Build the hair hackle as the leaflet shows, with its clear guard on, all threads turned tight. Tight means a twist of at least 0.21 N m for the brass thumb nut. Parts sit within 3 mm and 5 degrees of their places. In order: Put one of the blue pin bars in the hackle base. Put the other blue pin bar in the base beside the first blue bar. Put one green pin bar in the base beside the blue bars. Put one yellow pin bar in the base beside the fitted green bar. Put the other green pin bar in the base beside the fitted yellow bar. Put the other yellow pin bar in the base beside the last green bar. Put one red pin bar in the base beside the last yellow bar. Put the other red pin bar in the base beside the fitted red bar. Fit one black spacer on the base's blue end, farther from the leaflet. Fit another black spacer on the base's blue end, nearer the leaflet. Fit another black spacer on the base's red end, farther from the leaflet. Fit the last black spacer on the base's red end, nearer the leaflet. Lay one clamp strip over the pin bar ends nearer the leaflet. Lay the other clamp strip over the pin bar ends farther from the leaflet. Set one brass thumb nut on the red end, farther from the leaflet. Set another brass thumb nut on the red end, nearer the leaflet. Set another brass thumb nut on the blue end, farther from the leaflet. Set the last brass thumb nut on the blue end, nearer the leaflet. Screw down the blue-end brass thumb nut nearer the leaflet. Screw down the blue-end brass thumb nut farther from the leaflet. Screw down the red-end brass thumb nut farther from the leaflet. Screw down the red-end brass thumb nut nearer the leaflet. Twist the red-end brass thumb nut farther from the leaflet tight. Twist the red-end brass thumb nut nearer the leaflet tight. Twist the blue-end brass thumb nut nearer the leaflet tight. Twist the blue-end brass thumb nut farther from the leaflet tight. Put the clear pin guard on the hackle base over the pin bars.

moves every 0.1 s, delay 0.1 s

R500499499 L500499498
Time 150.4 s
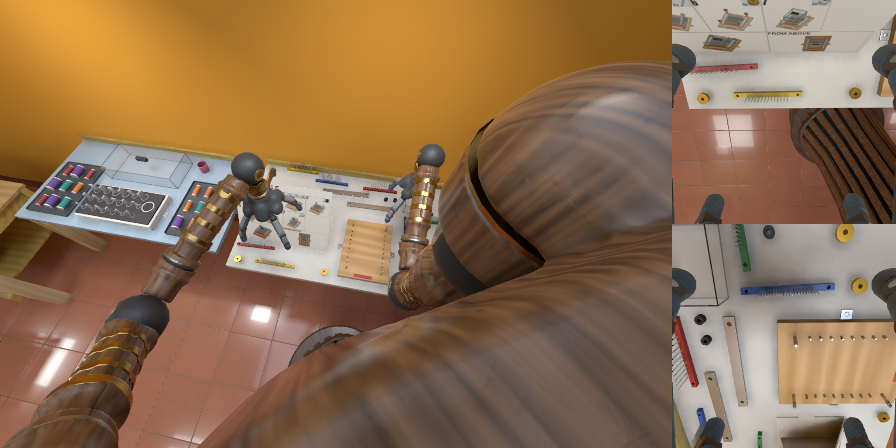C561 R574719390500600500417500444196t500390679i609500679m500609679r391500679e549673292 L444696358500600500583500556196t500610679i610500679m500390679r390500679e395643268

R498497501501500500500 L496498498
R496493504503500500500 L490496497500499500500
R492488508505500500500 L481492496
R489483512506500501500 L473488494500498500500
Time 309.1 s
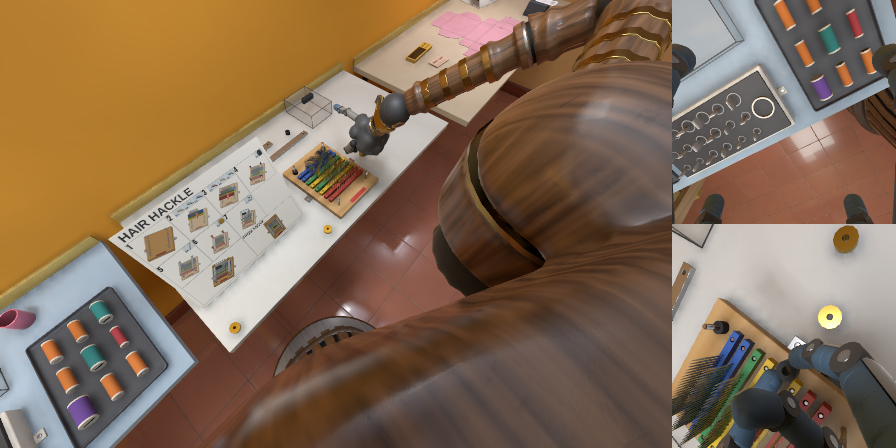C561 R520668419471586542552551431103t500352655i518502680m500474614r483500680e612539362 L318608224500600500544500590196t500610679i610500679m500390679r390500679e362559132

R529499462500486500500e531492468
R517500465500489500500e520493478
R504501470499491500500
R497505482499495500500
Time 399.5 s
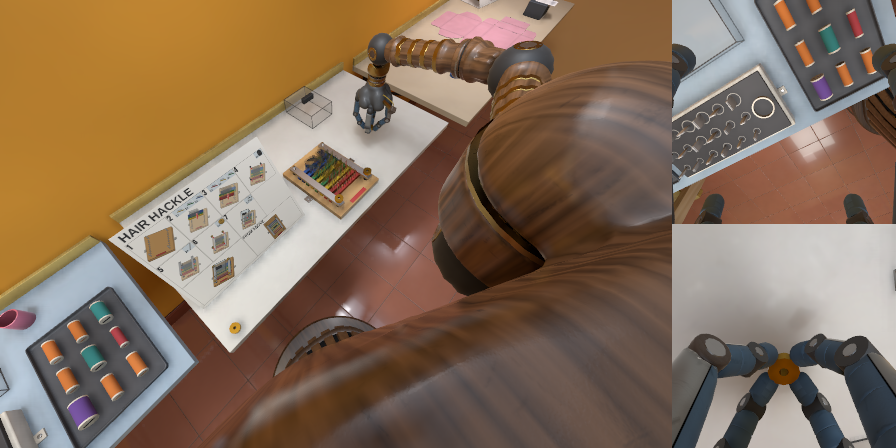C561 R534675458500600500404500529023t500478678i521500678m500521678r479500678e593575376 L319608224500600500544500590196t500610679i610500679m500390679r390500679e362559131

hold
R500499499
R500498499
R497494497500501500500
R492490495500502500500
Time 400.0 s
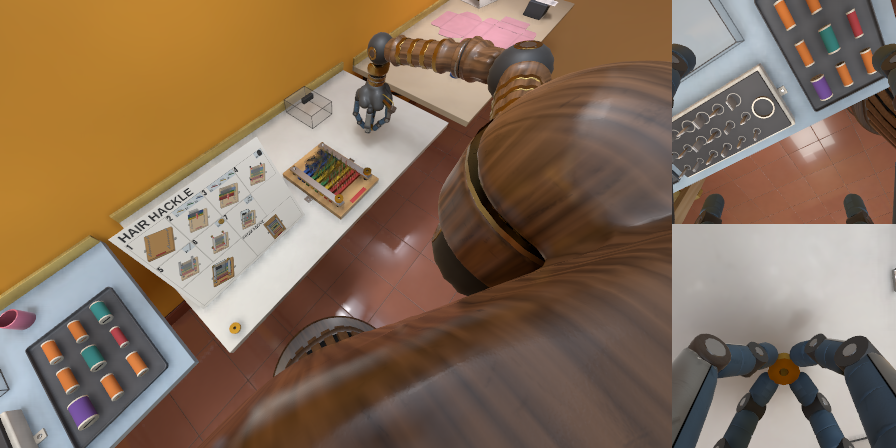C561 R534675457500600500404500529023t500478678i521500678m500521678r479500678e593575376 L319608224500600500544500590196t500610679i610500679m500390679r390500679e362559131

R482489490500505500500
R472490485500507500500e490493506
R463493481500509500500e487493507
R457495479500511500500e483496508
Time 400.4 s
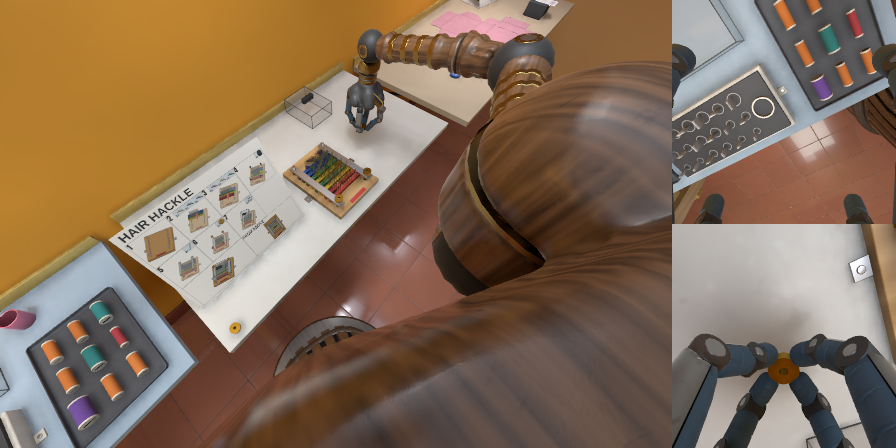C561 R524671453500600500407500537023t500478678i521500678m500521678r479500678e591573377 L318608224500600500544500590196t500610679i610500679m500390679r390500679e362559131

R455496477500512500500e483499507
R455495477500512500500e480499508
R456496477500512500500e477499509
R457495479500511501500e476499509
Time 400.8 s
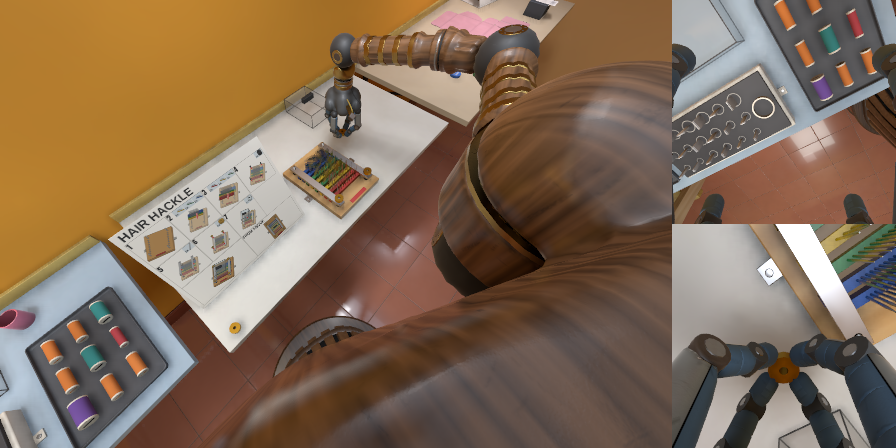C561 R504669443500600501416500554023t500478678i521500678m500521678r479500678e584571380 L319607224500600500544500590196t500610679i610500679m500390679r390500679e362559131

R463497481500510501500e479502507
R471499484500508501500e481504506
R483504491500505501500e486506504
R495508497e492507502
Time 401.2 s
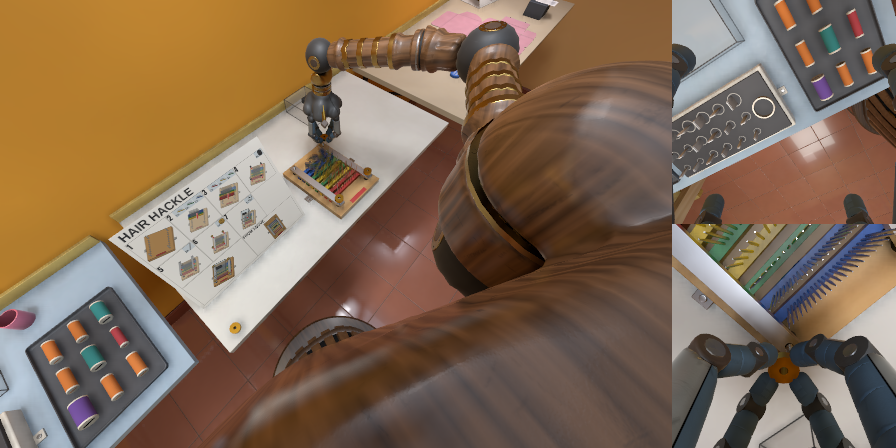C561 R488669435500600501424500565023t500478678i521500678m500521678r479500678e576570383 L319608224500600500544500590196t500610679i610500679m500390679r390500679e362559131

R501506499
hold
hold
hold
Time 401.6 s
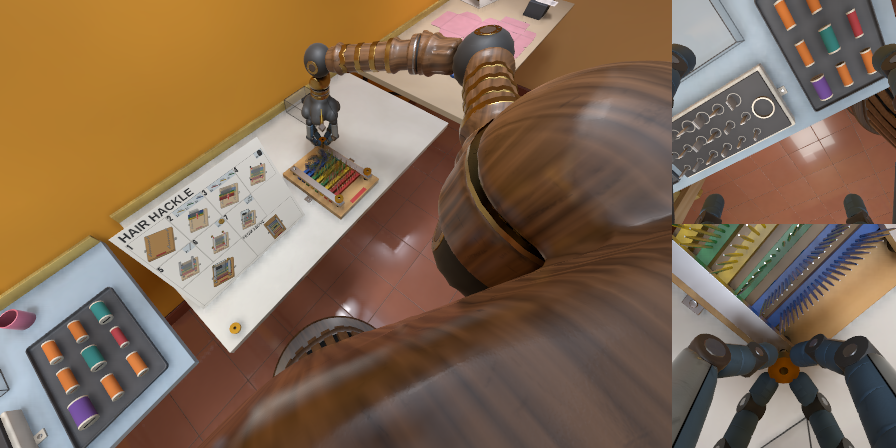C561 R488671435500600501424499566023t500478678i521500678m500521678r479500678e575572383 L319608224500600500544500590196t500610679i610500679m500390679r390500679e362559131

R501502500
R501504500
R501505500
R501505500
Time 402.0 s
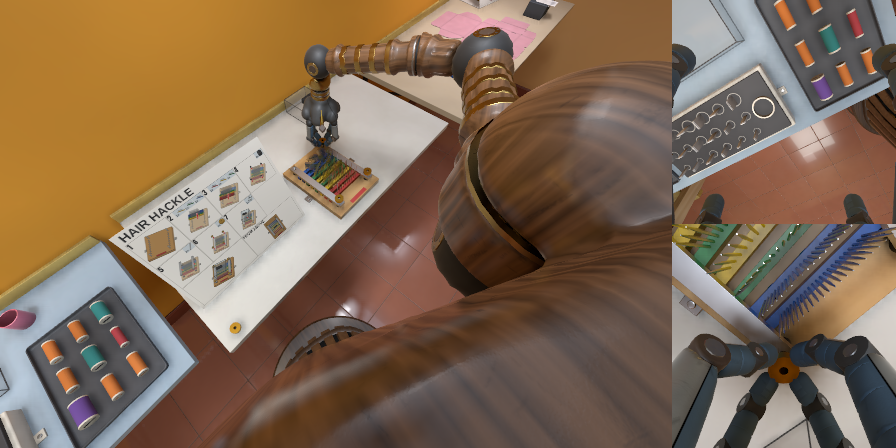C561 R488672435500600501424499565023t500478678i521500678m500521678r479500678e575573383 L319608224500600500544500590196t500610679i610500679m500390679r390500679e362559131

R501505500
R501504499i480500489
hold
hold
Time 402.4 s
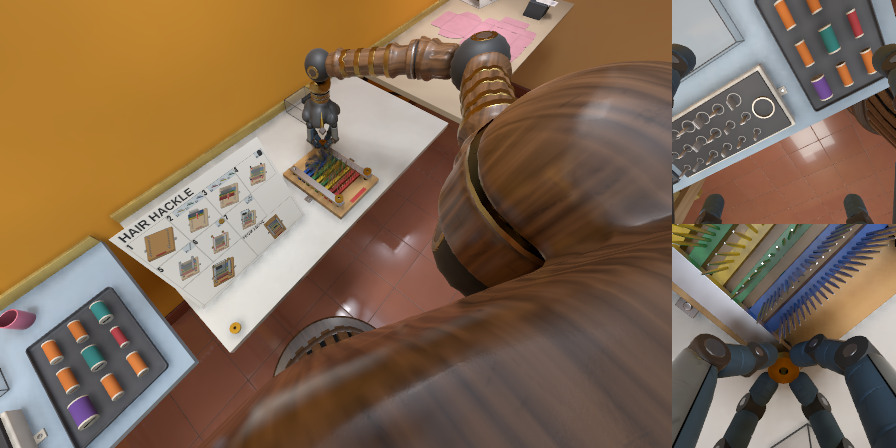C561 R488674435500600501424499565023t500478678i521500678m500521678r479500678e574574383 L319608224500600500544500590196t500610679i610500679m500390679r390500679e362559131

R501501500t500507497i490500495m500489495r511500495
Rt500499500i499500500m500499500r501500500
Ri501500500m500501500r499500500
Rt500499500i501500500m500502500r498500500
Rt500498499i502500499m500502499r498500499
Rt500498500i502500500m500503500r498500500
Rt500493500i507500500m500507500r493500500
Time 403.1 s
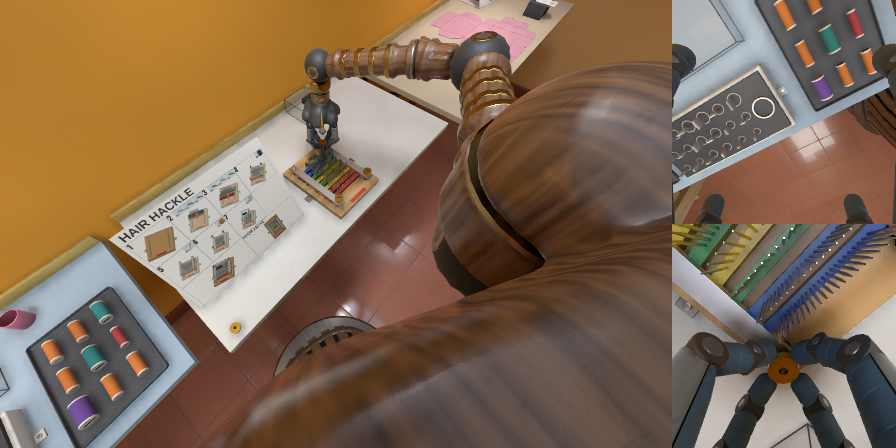C561 R488675435500600501424499565028t500476679i523500678m500523679r476500679e574575383 L319608224500600500544500590196t500610679i610500679m500390679r390500679e362559131

R501499499
Rt500496500
hold
hold
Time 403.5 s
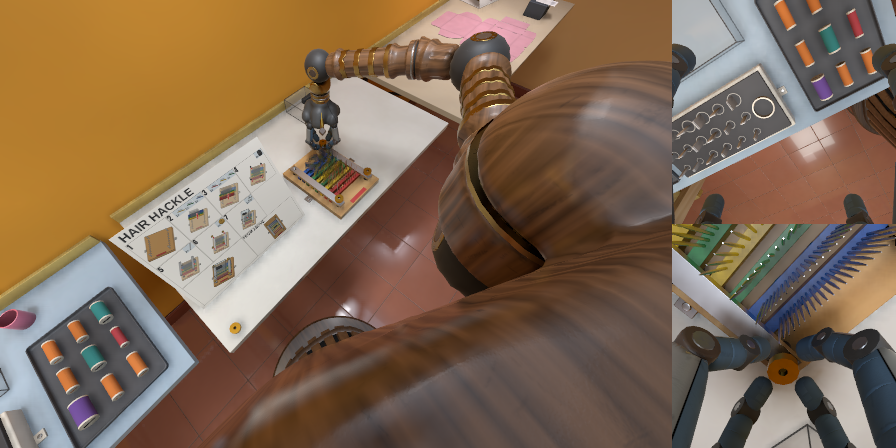C561 R488675435500600501424499565041t500469679i530500678m500529678r470500678e574575383 L319608224500600500544500590196t500610679i610500679m500390679r390500679e362559131

hold
R501493500m500501500
R501484499
R500474495e502484501
R499469487500502500500e503480501
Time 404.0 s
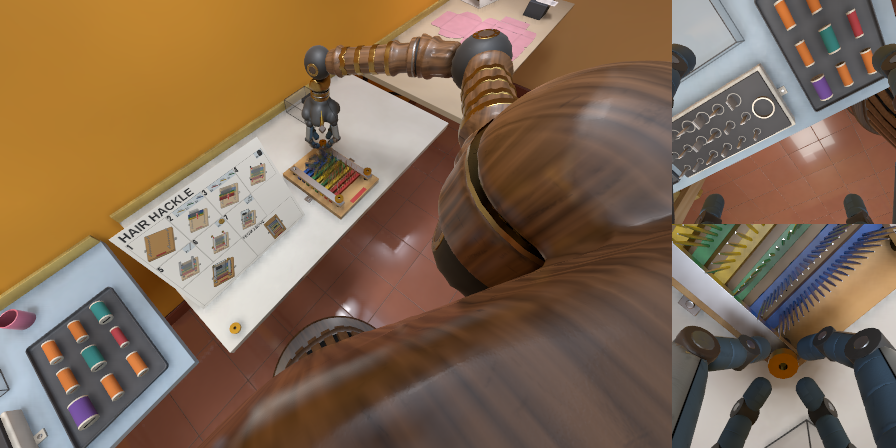C561 R488671435500600501424499565042t500469679i530500678m500531679r469500679e575573383 L319608224500600500544500590196t500610679i610500679m500390679r390500679e362559131

R496477471500504500500e507485499
R494488456500505500500e508491498
R493496449499506500500e506497498
R492499447499507500500e506498498
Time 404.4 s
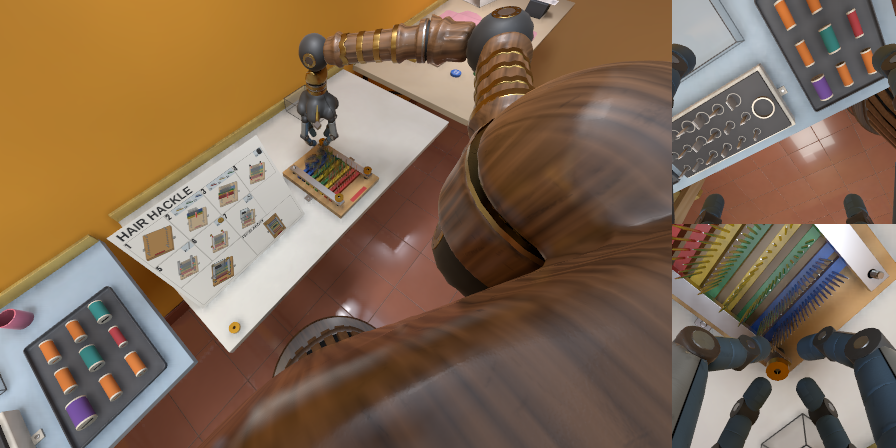C561 R486660423500600502428499569042t500469678i530500678m500531679r469500679e579564382 L319607224500600500544500590196t500610679i610500679m500390679r390500679e362558131

R492501447499507500500e503501499
R493500448499507500500e500501500
R493500448499507500500e497500501
R492500447499507500500
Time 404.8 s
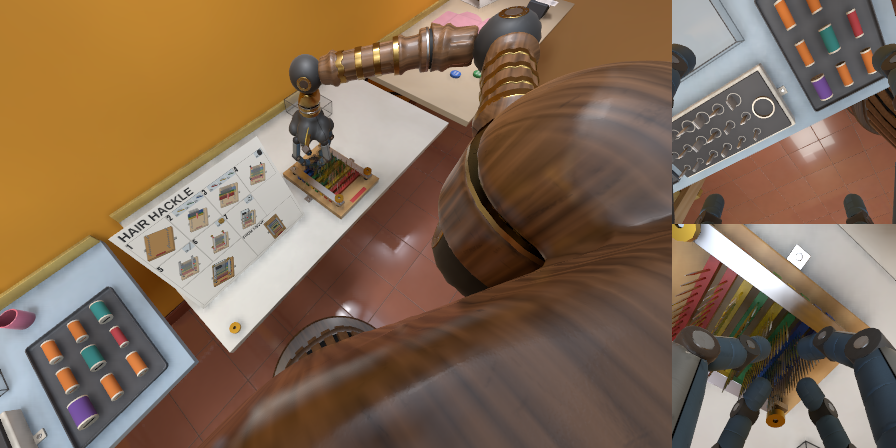C561 R482661400500600502436499577042t500469678i530500678m500531679r469500679e581564382 L319607224500600500544500590196t500610679i610500679m500390679r390500679e362558131

R492499448499506500500
R493500448499506500500
R493500448499507500500e487506504
R492500448499507500500e483507505
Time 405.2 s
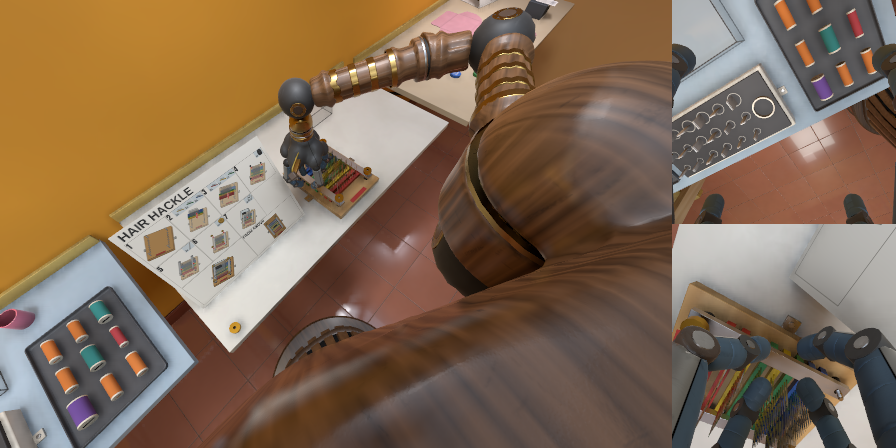C561 R478661377500600502444499583042t500469678i530500678m500531679r469500679e579565383 L319607224500600500544500590196t500610679i610500679m500390679r390500679e362558132

R492500448499506500500e480510505
R492500448499506500500e478510506
R490500448499507500500e470512506
R486500450499507500500e466514507
